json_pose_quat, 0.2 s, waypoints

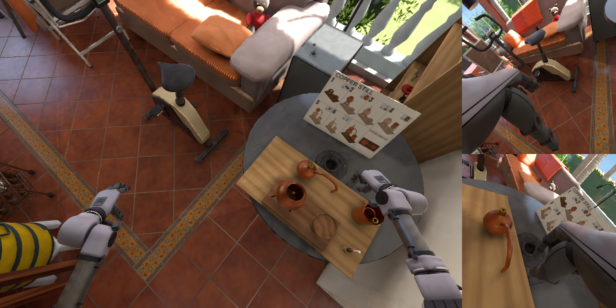R 376 -555 931, 0 0 -100, 100 6 0, 7, tips 15 30 124, 22 62 126, 5 43 74, -11 40 66, -27 38 59. L 339 411 985, 0 0 -100, -100 0 0, 96, tips 15 12 123, 26 -105 124, 5 -106 125, -16 -106 122, -40 -102 103. Base. Camera 216 -3 1777, 36 -2 -93, -5 -100 0
{"right": {"position": [0.376, -0.555, 0.931], "rotation": [0.000, 0.686, 0.728, -0.001], "gripper": 0.007, "thumb": [0.015, 0.030, 0.124], "index": [0.022, 0.062, 0.126], "middle": [0.005, 0.043, 0.074], "ring": [-0.011, 0.040, 0.066], "little": [-0.027, 0.038, 0.059]}, "left": {"position": [0.339, 0.411, 0.985], "rotation": [0.000, 0.707, -0.707, 0.000], "gripper": 0.096, "thumb": [0.015, 0.012, 0.123], "index": [0.026, -0.105, 0.124], "middle": [0.005, -0.106, 0.125], "ring": [-0.016, -0.106, 0.122], "little": [-0.040, -0.102, 0.103]}, "base": [0.000, 0.000, 0.000]}

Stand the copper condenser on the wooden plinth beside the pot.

{"right": {"position": [0.376, -0.556, 0.932], "index": [0.021, 0.062, 0.126], "ring": [-0.012, 0.040, 0.065]}, "left": {"position": [0.340, 0.411, 0.985]}, "base": [0.013, 0.003, -0.069]}
